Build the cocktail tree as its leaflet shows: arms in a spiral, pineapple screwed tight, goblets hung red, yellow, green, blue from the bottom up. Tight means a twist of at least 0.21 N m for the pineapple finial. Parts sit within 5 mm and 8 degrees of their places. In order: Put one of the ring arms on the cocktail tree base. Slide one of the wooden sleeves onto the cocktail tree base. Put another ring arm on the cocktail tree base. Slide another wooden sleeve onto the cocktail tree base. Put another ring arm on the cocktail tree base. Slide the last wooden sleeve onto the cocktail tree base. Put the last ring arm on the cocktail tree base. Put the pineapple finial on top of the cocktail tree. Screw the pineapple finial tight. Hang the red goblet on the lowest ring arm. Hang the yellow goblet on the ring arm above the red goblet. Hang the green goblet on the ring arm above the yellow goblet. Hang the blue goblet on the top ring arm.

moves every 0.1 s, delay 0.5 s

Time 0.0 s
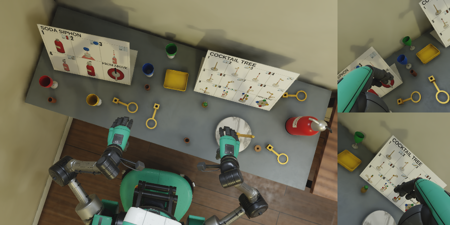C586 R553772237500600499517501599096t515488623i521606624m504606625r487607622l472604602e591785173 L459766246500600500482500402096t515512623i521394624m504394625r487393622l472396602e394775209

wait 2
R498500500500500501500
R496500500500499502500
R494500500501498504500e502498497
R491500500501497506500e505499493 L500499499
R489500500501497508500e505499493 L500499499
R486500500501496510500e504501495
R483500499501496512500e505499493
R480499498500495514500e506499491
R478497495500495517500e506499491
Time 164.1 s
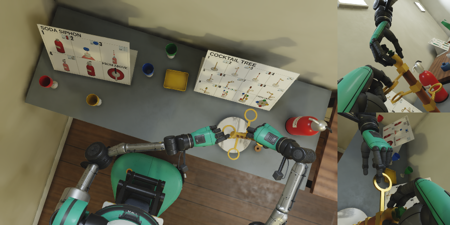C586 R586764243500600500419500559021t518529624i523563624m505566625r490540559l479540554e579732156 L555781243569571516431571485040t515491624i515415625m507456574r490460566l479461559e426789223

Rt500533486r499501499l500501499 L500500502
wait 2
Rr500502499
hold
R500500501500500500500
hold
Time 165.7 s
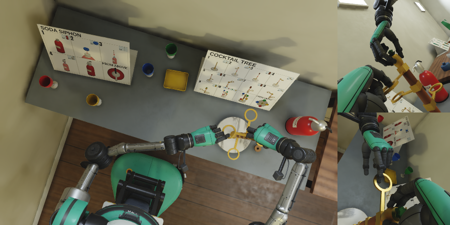C586 R587764243500600500418500558021t518529624i524564624m505566625r490543556l478541551e579732157 L555781244569571516431571485040t515491624i515415625m507456574r490460566l479461559e426789223

Rt497494500i499508501m501503501r500499504l500499503
Rt496494501i500505501m501502501r500498507l501497504
Rt498499501i500501501r500499506l501499506
Rr500500504l500500504
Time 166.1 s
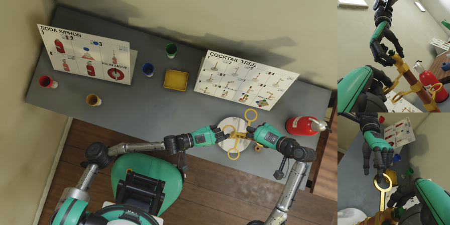C586 R587764244500600500418500557027t519525624i524566624m505568625r490543556l478541551e578732158 L555781244569571516431571485040t515491624i515415625m507456574r490460566l479461559e426789223

Rt500502500r500500502l500500503
R500500499r500500502l500500502
R501500499
Rr500500502l500500502
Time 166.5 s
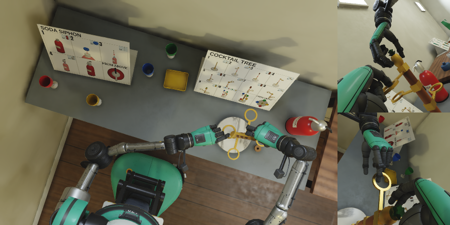C586 R587764244500600500418500557039t515519624i524574625m506572626r490541561l479539554e578732158 L555781244569571515431571484040t515491624i515415625m507456574r490460566l479461559e426789223

Rr500499501
hold
hold
R499500500500501500500t500506500i500493500m500494500
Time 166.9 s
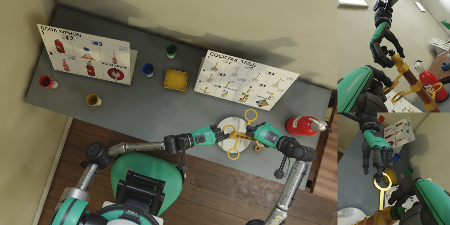C586 R587764244500600500418500557037t515520624i524573626m506572626r490541565l478539558e578732158 L555781244569571515431571484040t515491624i515415625m507456574r490460566l479461559e426789223

R498500500500502500500t500512500i500488500m500488500
Rt500512500i500487500m500487500
Rt500503500i500498499m500494499
Rt501509497i499495498m500496497l501500499
Rt503524492i498489496m500491495r500501498l501500497
R500500499t504536485i497482494m499485492r500500497
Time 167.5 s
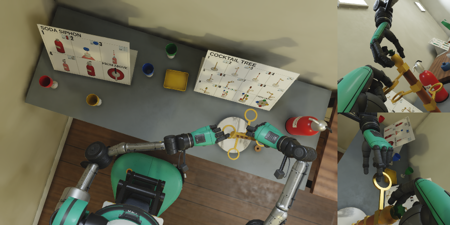C586 R587764244500600500418500558032t515523625i524569626m506570626r490540566l478539560e579733157 L555781244569571515431571484040t515491624i515415625m507456574r490460566l479461559e426789223

Rt505538484i497480493m499483492
Rm499482492r500500497l501500497
Ri497479493r500500497
hold
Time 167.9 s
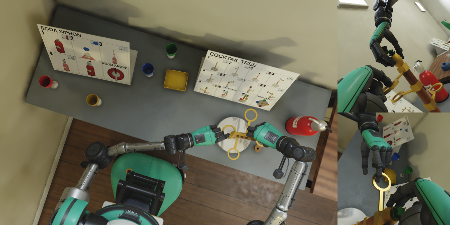C586 R587764244500600500419500559025t515525625i524565626m506565626r490540566l479539559e579733157 L555781244569571515431571484040t515491624i515415625m507456574r490460566l479461559e426789223

Rr500500497l500500498
hold
hold
R500499500500525499500r500501498l500501498
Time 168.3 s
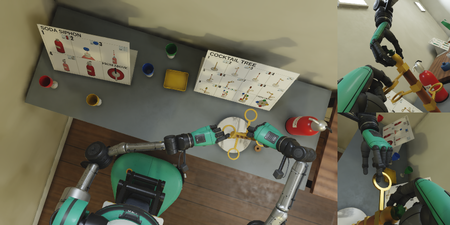C586 R587764244500600500419500559022t514527624i525565626m505564625r490540562l479539556e579733157 L556781244569571515431571484040t515491624i515415625m507456574r490460566l479461559e426789223

R501499499500549499500
R501499498501558500500e512504451
R501499499501555500500i495480492r499501499l500501499
R501499500501538500500
R501499500501517500500
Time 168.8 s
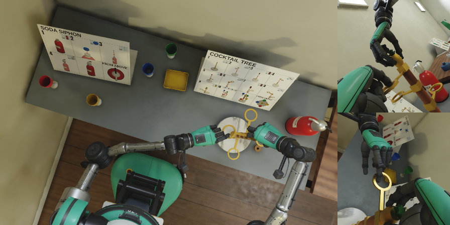C586 R587764244501600499426501568022t515527624i526564626m505564625r491540559l479539553e580733154 L555781244569571515431571484040t515491624i515415625m507456574r490460566l479461559e426789223

Rt506535485m500483492r500501499l500501499
Rt505528490i497484494m501486494
R501499499500502500500t505533487i496481493m500484493r500501499
R500499499500518500500t505537484i496479492m500483492r500501499
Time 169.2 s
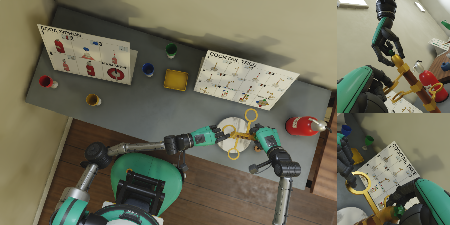C586 R587764244500600500489501599022t514527624i525564626m505564626r490541557l479541551e583734139 L555781244569571515431571485040t515491624i515415625m507456574r490460566l479461559e426789223

R500499499500539500500e499494496
R500499498500553500500
R500499498500559500500
R500499499500546500500e494483518
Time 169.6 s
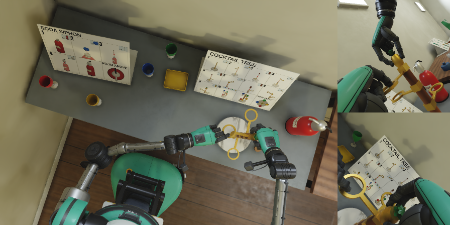C586 R587764244500600500494500600023t515527624i525565626m506564626r490542556l478542551e583734138 L555781244569571515431571484040t515491624i515415625m507456574r490460566l479461559e426789223

R500499499500523499500
hold
R501499499500501500500 Li500501501
hold
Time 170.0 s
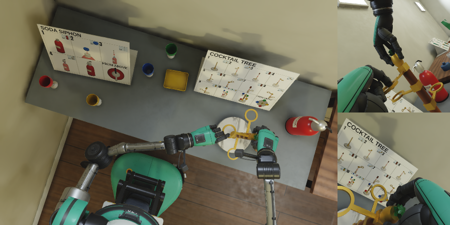C586 R587764243500600500556500583022t515527624i525565626m506565626r490543556l478542550e583731139 L555781244569571515431571484040t515491624i515415625m507456574r490460566l479461559e426789223

hold
R500499499499513500500 Li500502500
R500499499499532501500t508536485
R500499500500546501500
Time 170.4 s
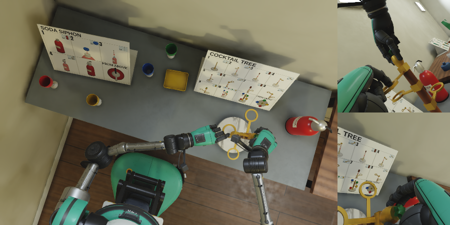C586 R587764243500600500572500570022t514527624i525565626m506565626r490543556l478542550e582728141 L555781244569571515431571484040t515491624i515415626m507456574r490460566l479461559e426789223

R500499500500550501500e483481538
R500499499500538500500 Li501502500
R500499499499519500500
Rt512537484m499481491
R500499498500501500500
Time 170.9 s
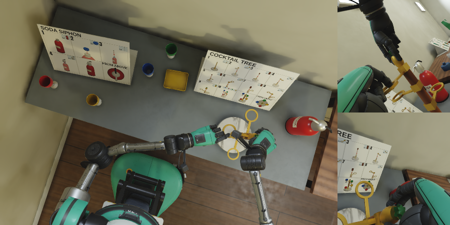C586 R587764243499600500589501546022t513527624i525565626m506565626r490543556l478542550e579725149 L556781244569571516431571484040t515491624i514416626m507456574r490460566l479461559e426789223

hold
Rt514535486m500482492 Li501502499
R500499499500499500500t507518495i498491497m501491497
R500499499500497500500t499500500i500501500m501500500
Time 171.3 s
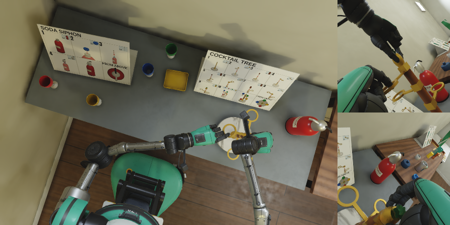C586 R587764244499600500600501505022t510527624i525563626m506565626r490543556l478542550e575721157 L555781244569571515431571484040t515491624i515415626m507456574r490460566l479461559e426789223

R500499499500497500500t500499500m500501500
Rt500499500i500502500m499502500
Rt500499500i500502500m499502500 Li500502501
Rt500498500i500503500m500503500
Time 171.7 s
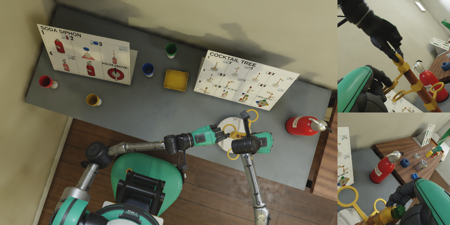C586 R587764243500600500600500505022t510527624i525564626m505564625r490543556l478542550e575721156 L555781244569571515431571484040t515491624i515415625m507456574r490460566l479461559e426789223

R499499499500485500500t502493500i499509500m500508500r500499502l500499501
R499499499500463500500t504494500m501507500r500498506l501498505
R499499498500448500500t504496500r500499505l500498504
R500499498500443500500i499501500r500499507l501498506e514520461
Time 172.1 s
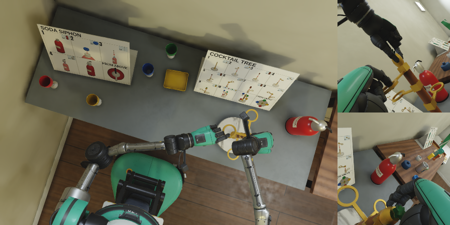C586 R587764243500600500600500509027t510524624i525566626m505567626r490543556l478542550e576722156 L556781244569571515431571484040t515491624i515416625m507456574r490460566l479461559e426789223

R499499499501442500500t501501500
R499500500501442500500t501501500r500499505l501500504 L500500500
R500500500501443500500r500500502l500500502
R500499501501444500500
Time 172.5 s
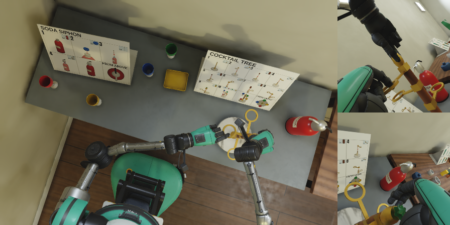C586 R587764243500600499587501549041t513518624i525575626m506574626r490541560l479540554e580726146 L555781244569571515431571484040t515491624i515416626m507456574r490460566l479461559e426789223

R500499500501445500500l500500501e499500510 Li500501500
R499500500501444500500r500500501 Li501500500
R500499500500443501500t500501500i500498500m500498500 Li500500499
R499500501500442501500t501510498i499494499m500494498r500500499l500500499
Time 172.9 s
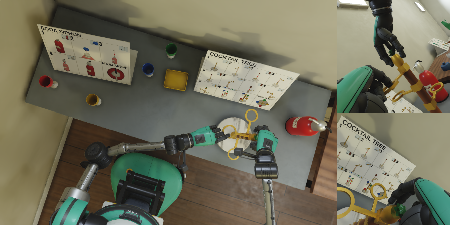C586 R587764243500600499524501597040t515519624i524574626m506575626r490540566l479539559e583733137 L556781244569571515431571484040t515491624i515417626m507456574r490460566l479461559e426789223

R498499502501454501500t500502500i500497500m500497500r499500500l501500500
R498500501501476501500t501507499i500495499m500496499r500500499l501500500
Rt501516496i499491498m500492498r500500498l500500498 Li500499501
R499499498499499500500t500500501i500501500m501500500r500500501l500500501
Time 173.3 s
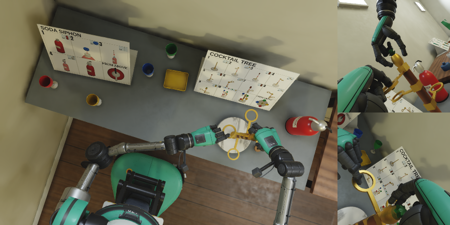C586 R587764243501600499447501585040t515519624i524574626m506574626r490540566l479539559e582733145 L556781244569571516431571484040t515491624i515416625m507456574r490460566l479461559e426789223

Rm500502501r500500501l500500501
Rt500496501m500504501
R499499501t501512497i500494499m500494498r500500499l500500499
R499500501500502500500t503527491i499486496m500486495r500500497l500500497
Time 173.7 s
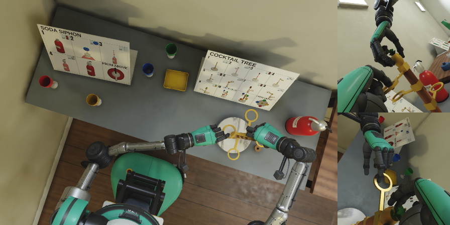C586 R587764243500600501417499556027t515525624i523567625m506568625r490540565l479539559e579733157 L556781244569571515431571484040t515491624i515416625m507456574r490460566l479461559e426789223

R500500501t504537485i498481494m499481493l501500497 L500500499
R499499501m499485494r500500497 L499499498
Rm499485494r500500497l501501497 L499499499
hold
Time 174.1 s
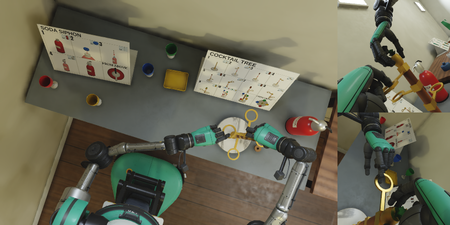C586 R587764243500600500417500556030t515524624i523569625m506569625r490540566l479539560e579733157 L555781244569571515431571484040t515491624i515415626m507456574r490460566l479461559e426789223

Rr500500497
Rr500500497l500500498
L499500500
Rr500501497l500500498 Li500501499
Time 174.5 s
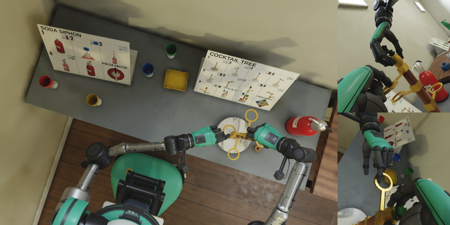C586 R587764243500600500418500557022t515528624i524565624m506565624r490540562l479539556e579733157 L556781243569571516431571485040t515491624i515415626m507456574r490460566l479461559e426789223

hold
hold
Rr499501499l500501499
L499499500
Li501502501
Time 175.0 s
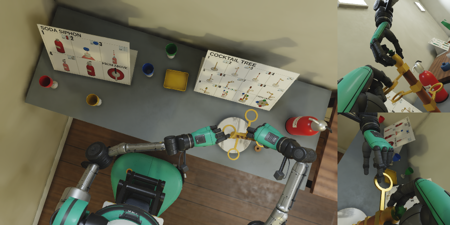C586 R587764243500600500418500557022t515528624i524565624m506566624r490541558l479540553e579733157 L556781243569571516431571484040t515491624i515415625m507456574r490460566l479461559e426789223

Rr500501499l500501499
hold
L499500500
R498499502500505500500
R499499501500525499500e508498472
R499499501500543500500
R499499500501535500500 Li500502500
Rt509534486m500484494r500501500
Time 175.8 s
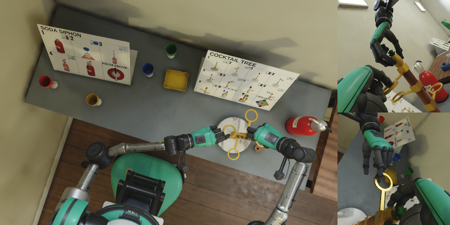C586 R587764243500600500418500557022t515528624i524565624m506566624r490542556l478542551e579733157 L556781243569571516431571484040t515491624i515416626m507456574r490460566l479461559e426789223

hold
R500499502500501500500
Rt512534486i497487496 Li501503500
hold
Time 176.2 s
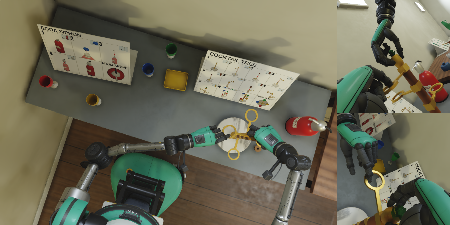C586 R587764243500600500448500585022t509528623i524564624m506567624r490542556l478542551e582733145 L555781243569571516431571484041t515491624i515415626m507456574r490460566l479461559e426789223

R500499501500504500500t513534486
R501499501500521500500 L499500500
R501499501500537500500t514534485i497486495m499483493
R500499500500530500500
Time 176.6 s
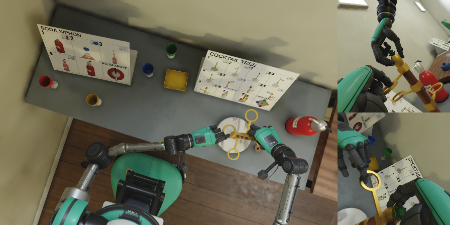C586 R587764243500600500450500587022t510528623i524564624m507566624r490543556l478542551e582733144 L555781243569571515431571484040t515491624i515415625m507456574r490460566l479461559e426789223

hold
R501499501500503500500 Li501504500
Rt515535485
R500499500500504500500 Li501504500
